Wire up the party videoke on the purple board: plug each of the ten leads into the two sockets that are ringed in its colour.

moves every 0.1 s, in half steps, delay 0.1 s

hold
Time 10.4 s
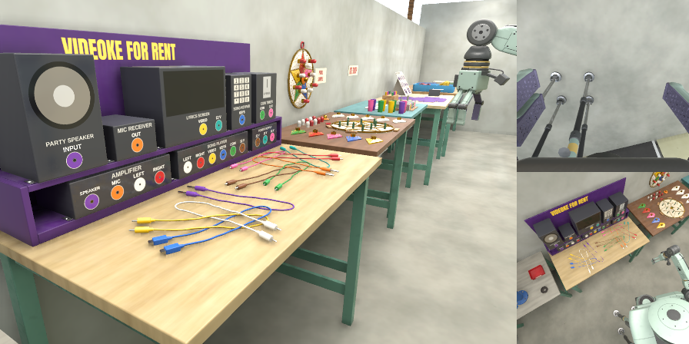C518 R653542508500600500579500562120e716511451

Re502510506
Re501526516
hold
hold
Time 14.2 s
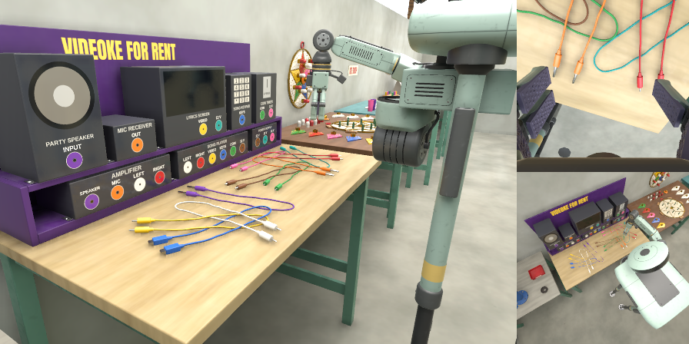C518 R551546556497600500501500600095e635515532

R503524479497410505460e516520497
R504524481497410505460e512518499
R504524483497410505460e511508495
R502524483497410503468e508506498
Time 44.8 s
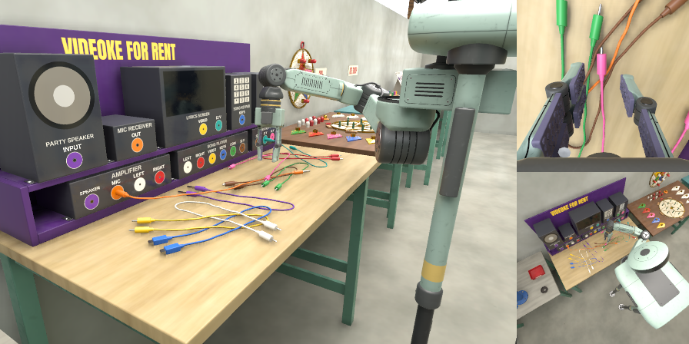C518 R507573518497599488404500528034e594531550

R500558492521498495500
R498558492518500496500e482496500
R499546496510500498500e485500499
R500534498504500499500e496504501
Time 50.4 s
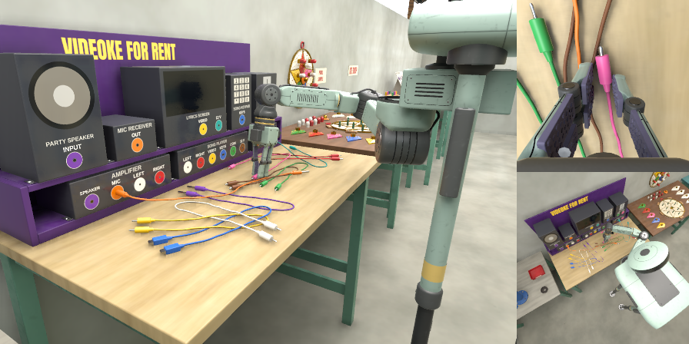C518 R500586522490599487423500564021e594536551

hold
hold
hold
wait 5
R500482502500500500517
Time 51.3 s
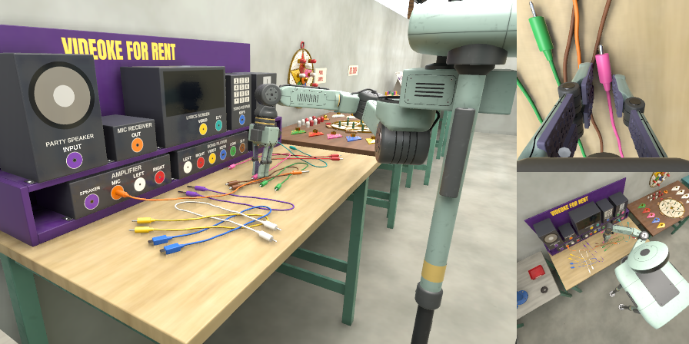C518 R500586522490599488423500564021e594536551

R500458502e503476497
R498438498e495464495
R497434495e490462494
R491452488
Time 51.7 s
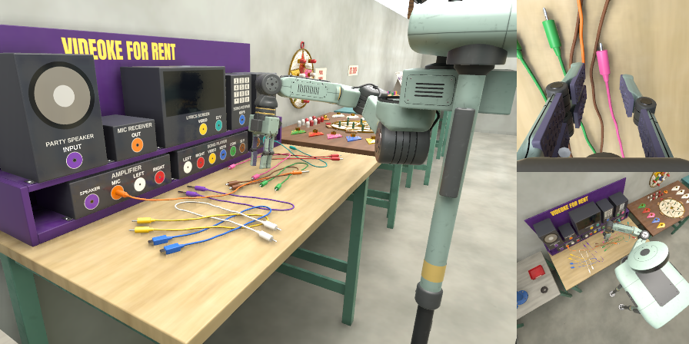C518 R500576523490599488423500564038e594532550

R488474484500498500500
R492492490
R497498497
hold
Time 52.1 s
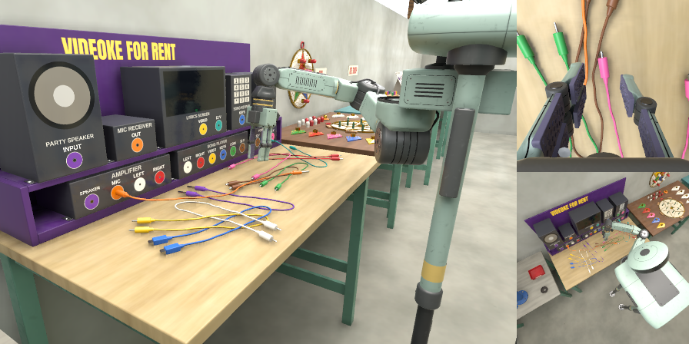C518 R499571520490599488423500563038e591528550

hold
R501518506500492500486
R503534512500482500500
R503544516500480500500
R503542516500482500500e503524503
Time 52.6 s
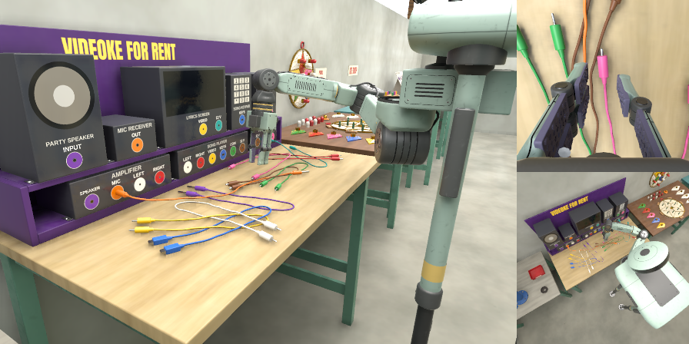C518 R499576522491599487418500557027e591531550

R502536510e507516503
R501528504
R500516500
hold
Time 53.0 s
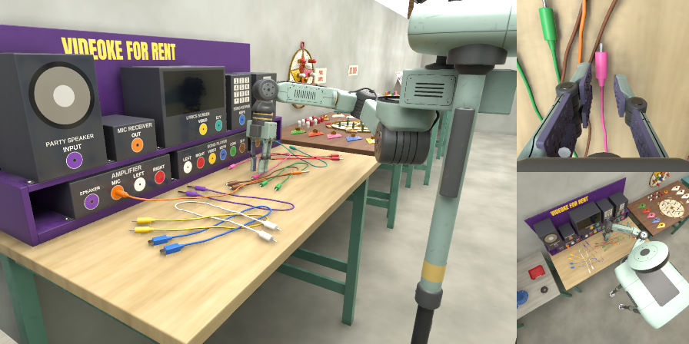C518 R499583523492599486414500551024e592536551

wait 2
R500502500
R500506500
R500510500
R500512500
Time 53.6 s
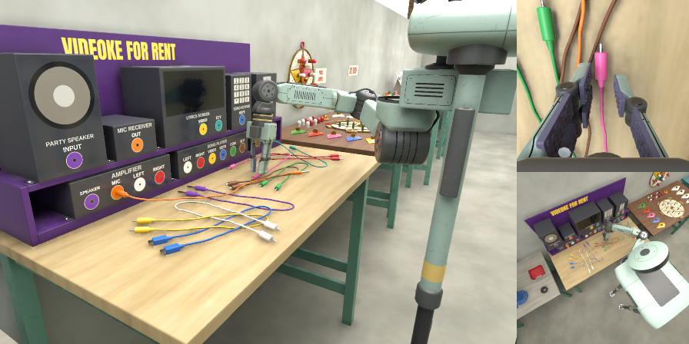C518 R499584523492599486414500552024e592537551

R500512500
R500510500
R500508500
R500500500
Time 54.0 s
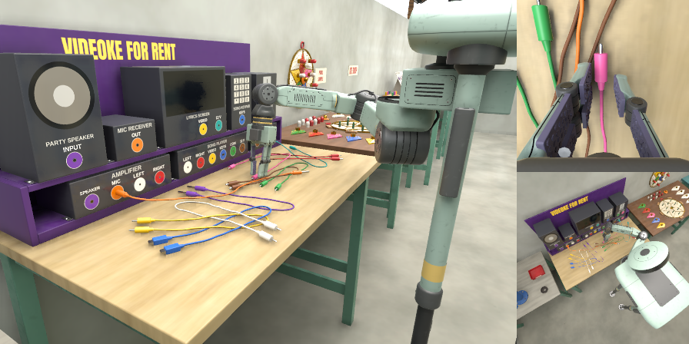C518 R499586523492599486414500552024e592538551

hold
hold
hold
hold
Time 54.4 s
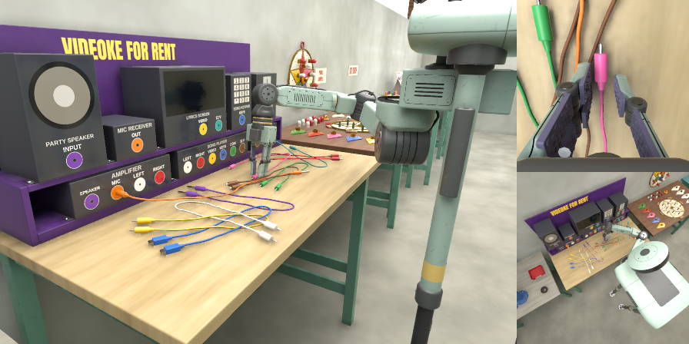C518 R499586523492599486414500552024e592538551

hold
R500504502
R500508502
R500508502
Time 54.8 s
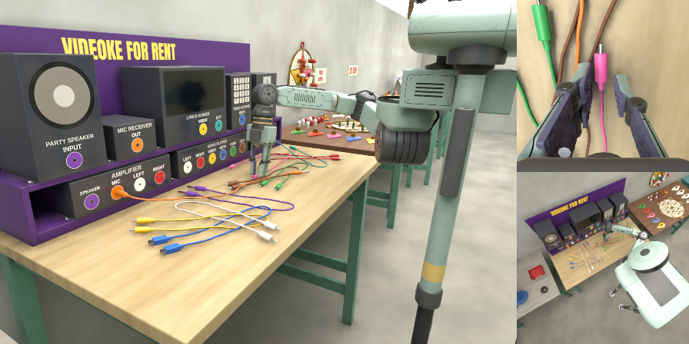C518 R499586523492599486414500552024e592538551

hold
hold
R500468500500500502514
R500432498
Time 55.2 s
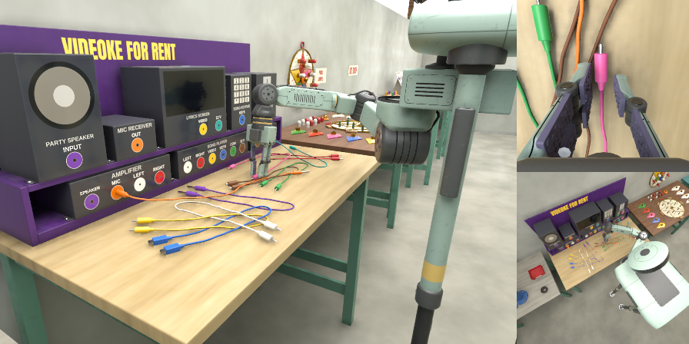C518 R499584524492599486414500552025e592537551

R497426488500498500500e488458494
R491442479
R492470483
hold
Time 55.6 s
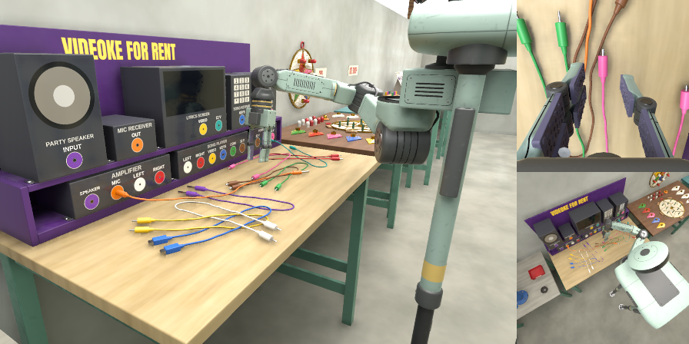C518 R498571520492599486414500551038e589530550

hold
R502516508
R501532514
R502542518
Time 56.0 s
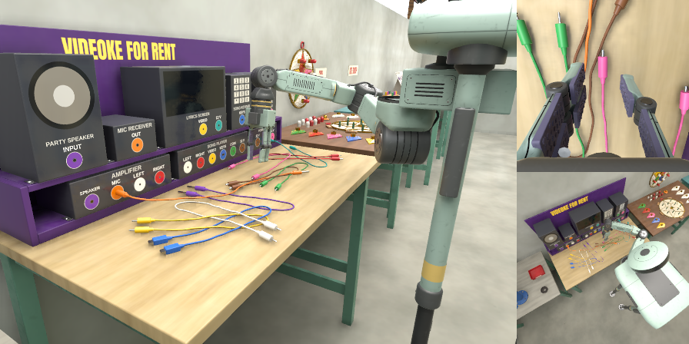C518 R498575522492599486414500551038e589532551

R502542516
R500536510e504512501
R500526502
R500514500502500502500
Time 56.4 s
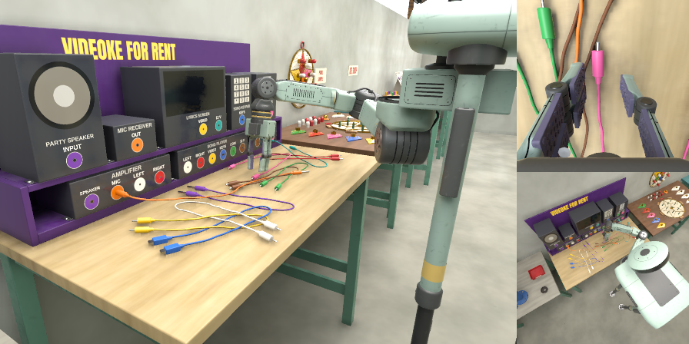C518 R498582524492599486414500551038e591536551

hold
R500500500
hold
R500500500
R500504500
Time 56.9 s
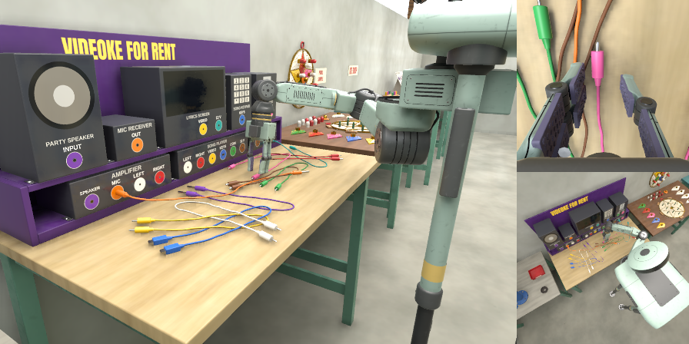C518 R499583524491599487414499551038e591536551

R500508500
R500512500
R500512500
R500510500
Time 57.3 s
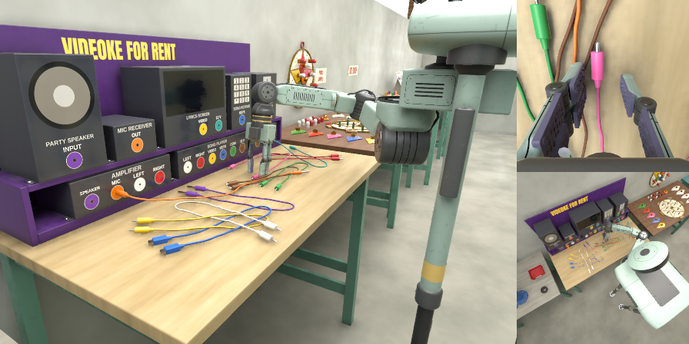C518 R499585524492599487414499551038e591537551

R500510500
hold
R500500500
hold
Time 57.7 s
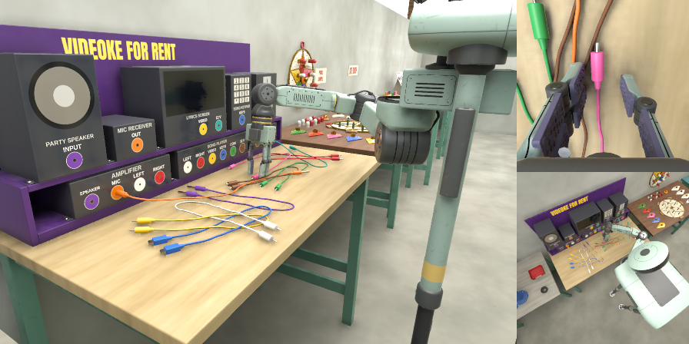C518 R499586524492599487414500551038e591538551

hold
hold
hold
hold
R500462498
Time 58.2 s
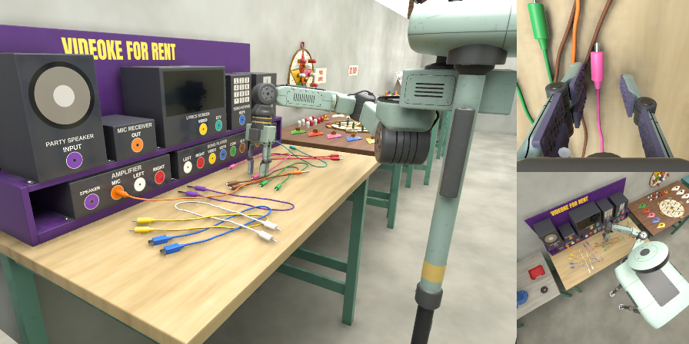C518 R499585524492599487414499551038e591538551

R499428496
R499428486e488460494
R497450478
R498476484
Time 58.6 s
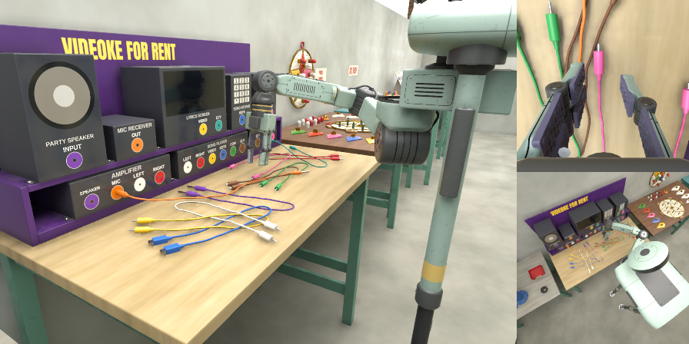C518 R499574523491599487414499551038e590532551

hold
hold
hold
R500520502507500494486
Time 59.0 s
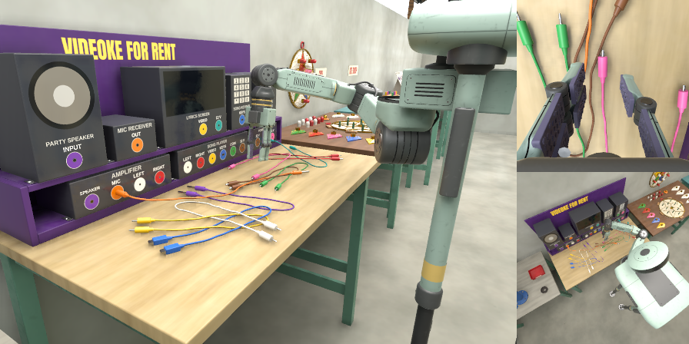C518 R498571521492599487414499551038e589531550

R500542502512500491500
R502554502516500490500e481494498
R503554503514500491500e485496499
R500542502509500494500
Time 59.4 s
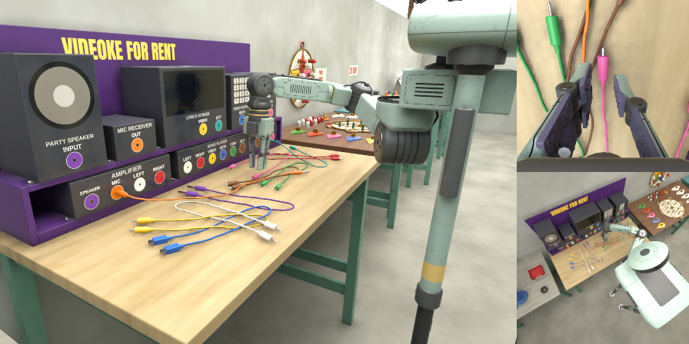C518 R499581521498600497414500551024e585530550

R500532500
R498518500
R495506505
R487500507
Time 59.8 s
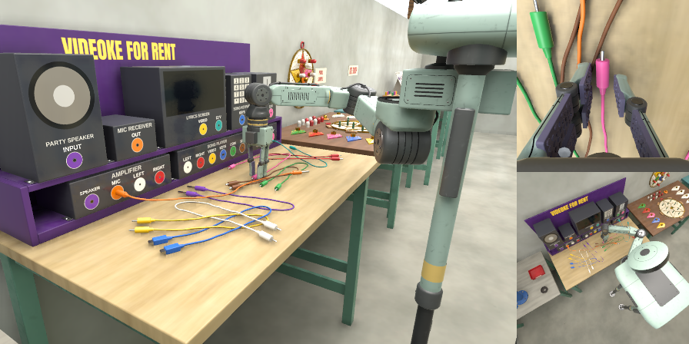C518 R498586522499600498414500551024e584532550

R482500510
R478500513
R480500513
R490502510493500506500
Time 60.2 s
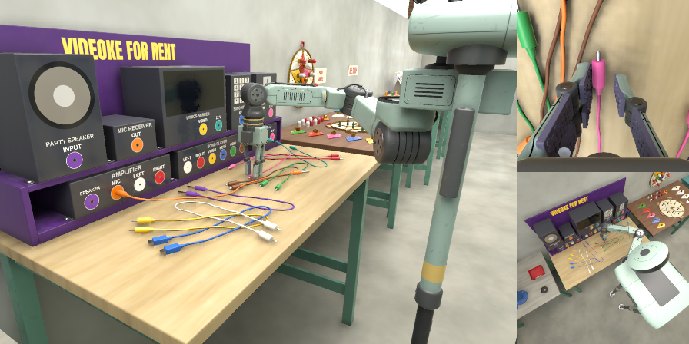C518 R494586524500600498414501551024e582532550

R502502508488500509500
R510504508484500510500e540524505
R509506504486500509500
R507504503491500506500
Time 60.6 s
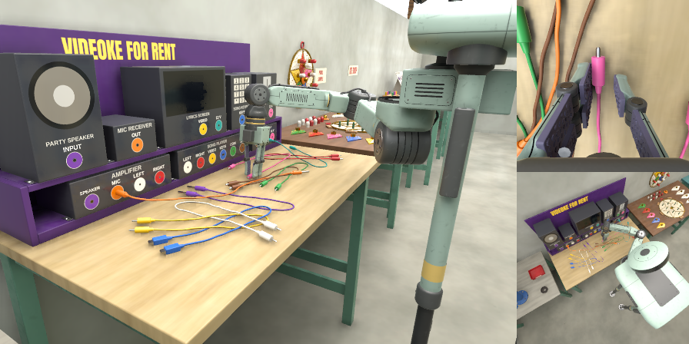C518 R495586526494599489414500551024e585536551

hold
hold
R500502500500500500476
hold
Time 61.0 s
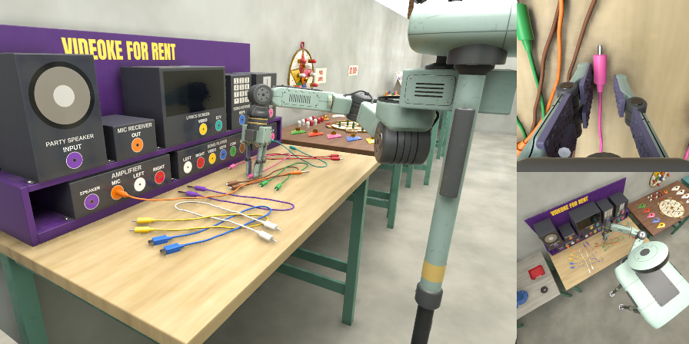C518 R495586526492599486414500551023e588538551

hold
hold
hold
hold
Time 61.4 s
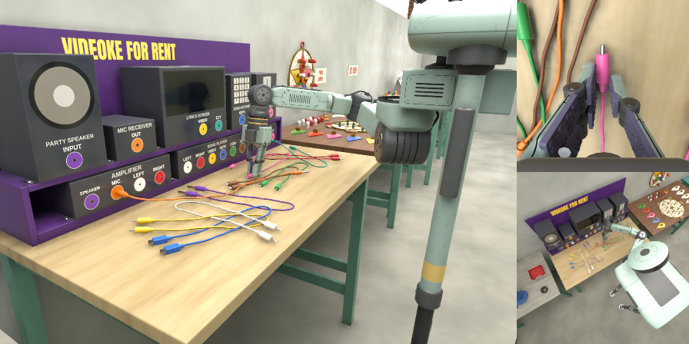C518 R496587526492599486414500551013e588538551

hold
hold
R500496502
R505468513
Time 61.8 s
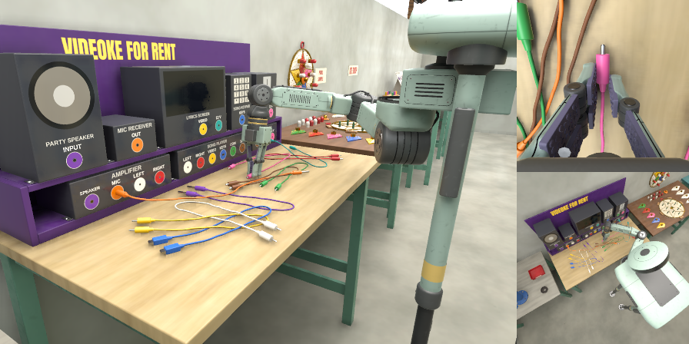C518 R495586526492599486414500551013e588538551

R512438528500502500500
R525426550500514498500e527462494
R534434568500530498500e543462492
R537444584500544500500e549470491
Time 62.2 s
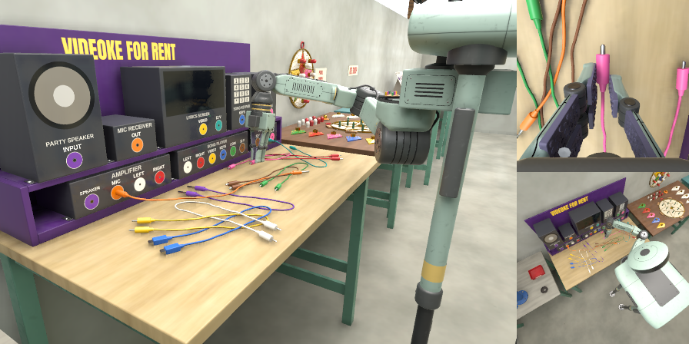C518 R500573536491599487420500560013e594531550

R541458589500550500500e549472489
R541470589502554498500
R541476589502558498500
R541482591502560500500e539484489
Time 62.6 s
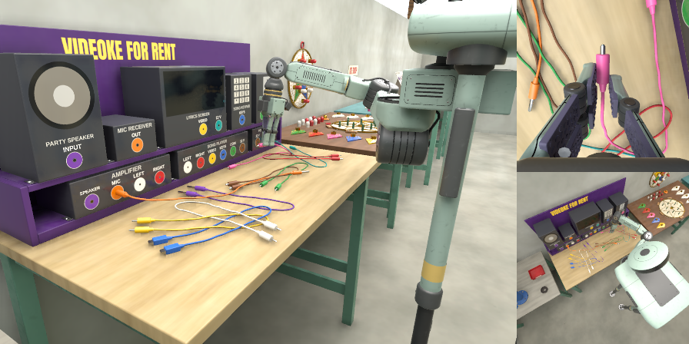C518 R508566552488599491445501583013e601527549

R541488591502560500500e536482488
R543494593502562500500e530484489
R541498593502562500500e523490491
R542502595502562500500e517488492
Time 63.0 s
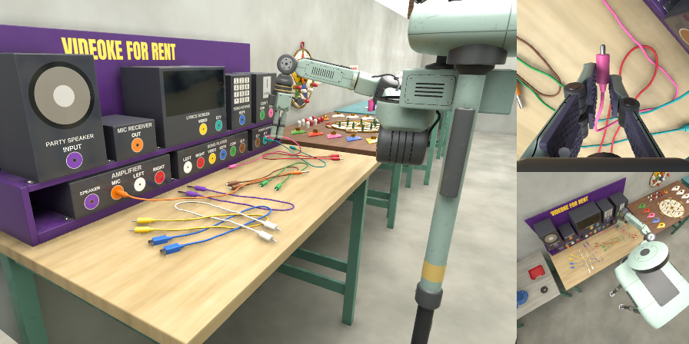C518 R517564572485599498487500599013e609524546

R539506592500558500500e507494496
R537512594500558500500e500498500
R536520596502556500500e495504503
R532528595502548498500e485508505
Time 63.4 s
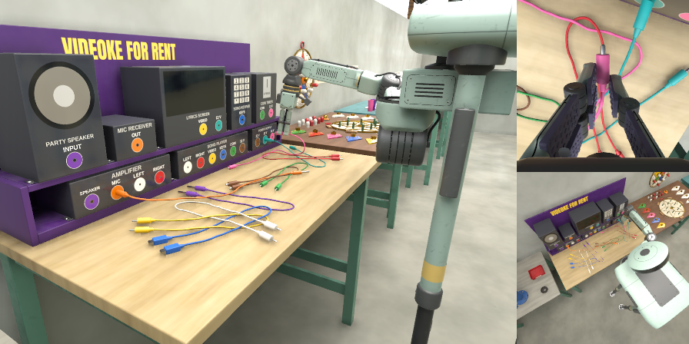C518 R526566595486599504535501594013e610523546

R525536593502540500500e472514512
R506540574502524500500
R491538553
R487524525
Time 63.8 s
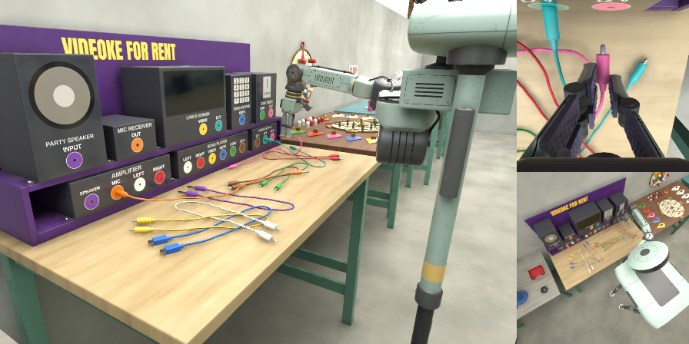C518 R529573610488599507553501585013e605526548

hold
R498500500
hold
R496500501
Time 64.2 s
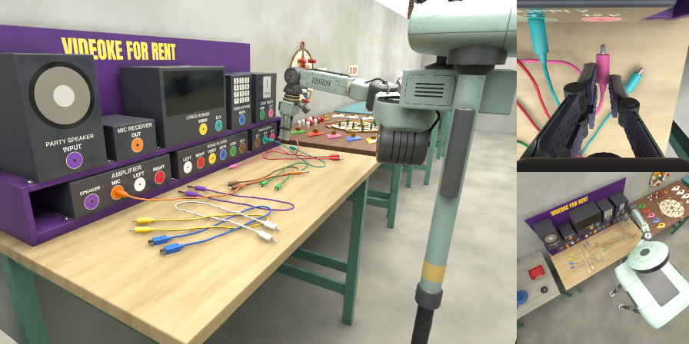C518 R528575612488599508553500585013e602528549

R487500505
R478498511
R478500511
R484500510
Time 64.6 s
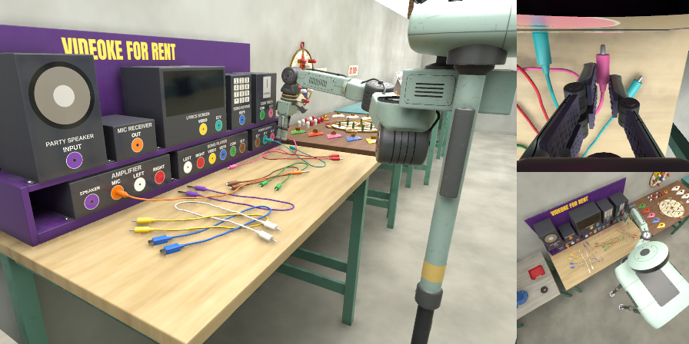C518 R524575614488599507552500585013e598529549

R489500507
R491500506
R493500504
R493500504
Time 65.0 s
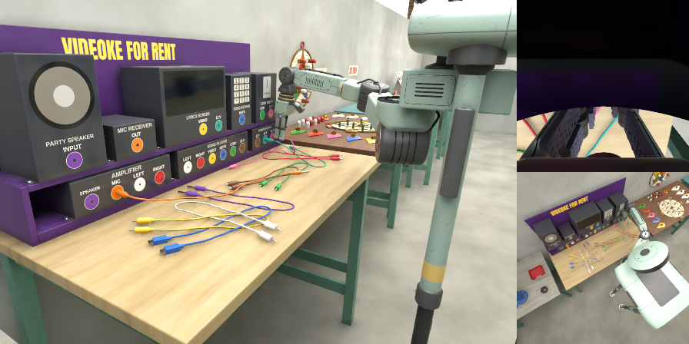C518 R523575615488599507552500585013e595529550

hold
hold
R487500507503500505500
R480500511506500509500
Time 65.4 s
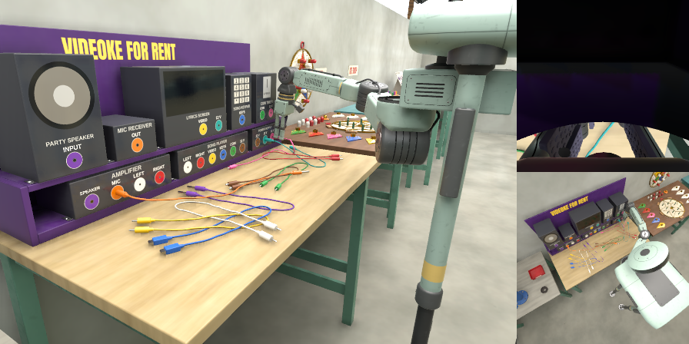C518 R522575615489599507552500585013e594529550

R478500513506500509500
R476500513506500509500
R480500513
hold
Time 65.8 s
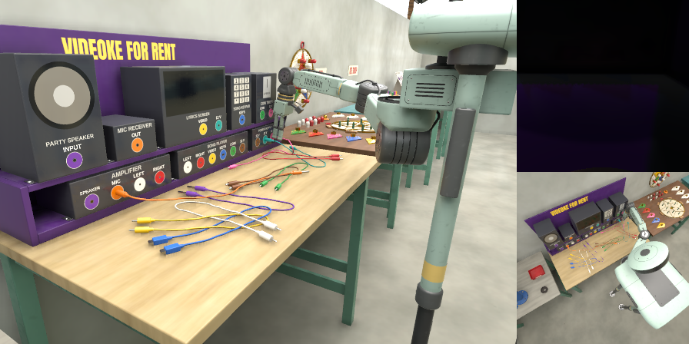C518 R521575616486599508552501586013e594530550

hold
hold
R493498504505500503500e506492499
R500498500502500502500e510490498
R502498498
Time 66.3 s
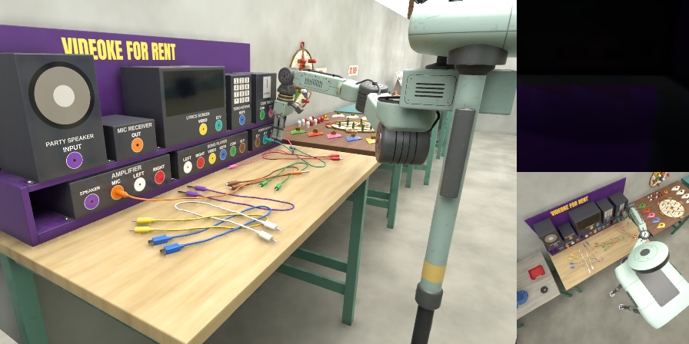C518 R521575616486599509552500586013e594529550

hold
hold
R500498500500500500525
hold
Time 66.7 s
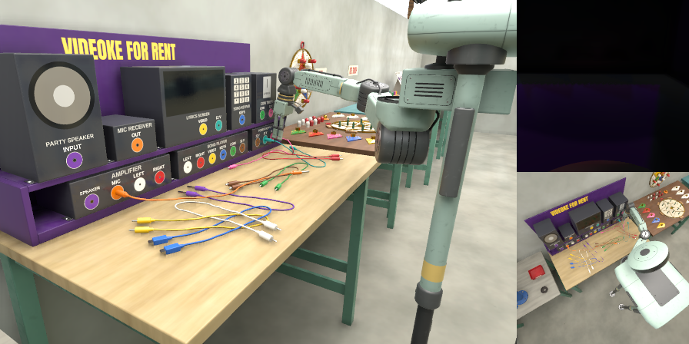C518 R521575616486599509552500586013e595529550

hold
R502500500
hold
hold
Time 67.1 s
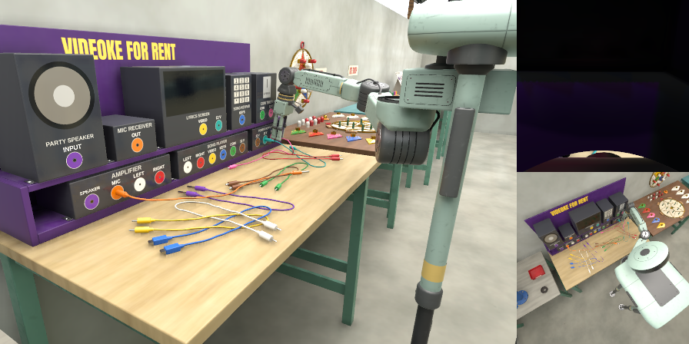C518 R521575616486599509552500586038e595529550

R502496498
R512472489500504500500
R526446480500514500500
R542442470500540500500e547460483
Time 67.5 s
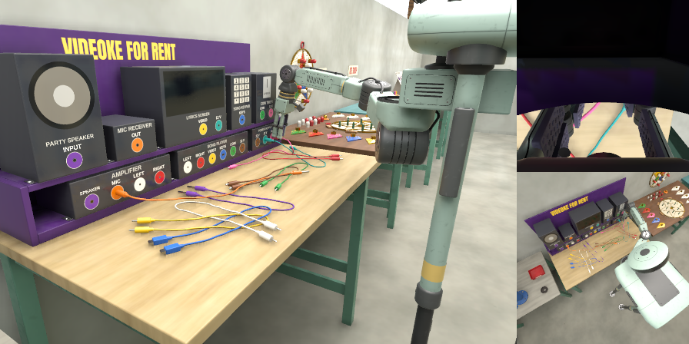C518 R523571614486599510554500584038e597528549

R553458462498568500500e561460478
R554476459498582500500e558462477
R554484459498586500500e554462474
R552492460498588498500
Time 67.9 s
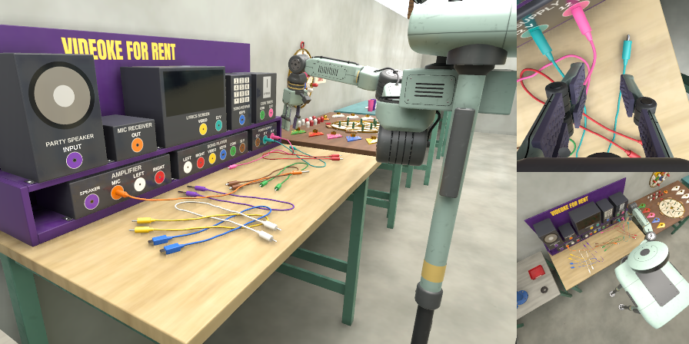C518 R534562606492598515587500549038e609519545

R550496460498592498500e537490483
R547500463498590500500
R549502462498590500500
R549502460498590500500
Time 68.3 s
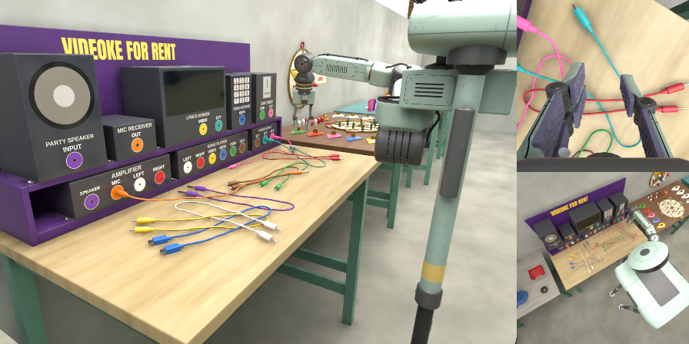C518 R544562598502599517599500484038e618515541

R547504461498590500500
R549508462498590500500e526502490
R549508462498590500500
R550512460498590500500
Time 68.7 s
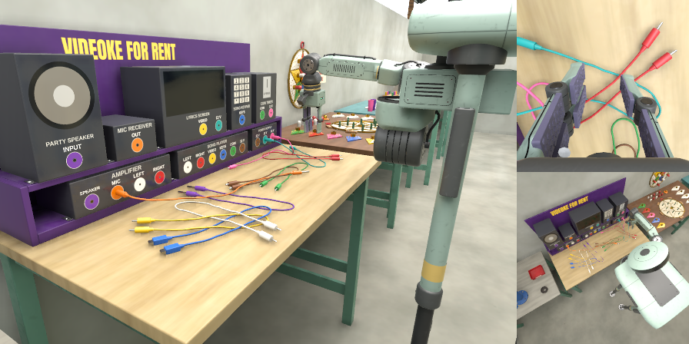C518 R555563590511599512568501427038e624513537

R552514458498590500500e533486474
R554518457498586500500e539498475
R552522458500576500500e542506476
R542528466500552500500
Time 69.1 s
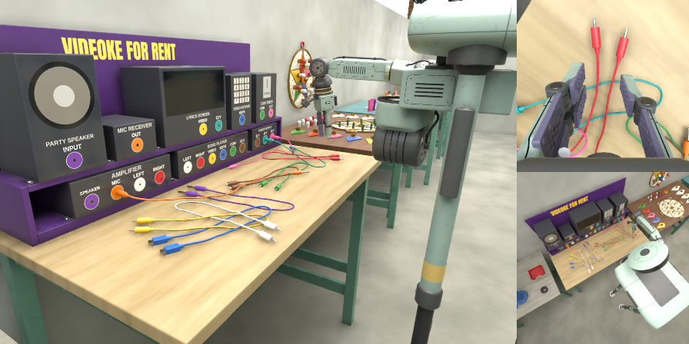C518 R567567580516599501505501400038e634513531

R533532472498528500500
R517522486498512500500
R505508497
hold
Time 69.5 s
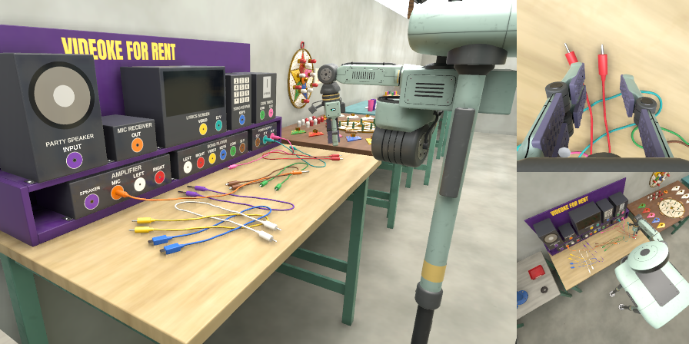C518 R572571576515599499491500400038e639515529

hold
R494522501500496500486
R490546500500494498500
R488560501500494498500
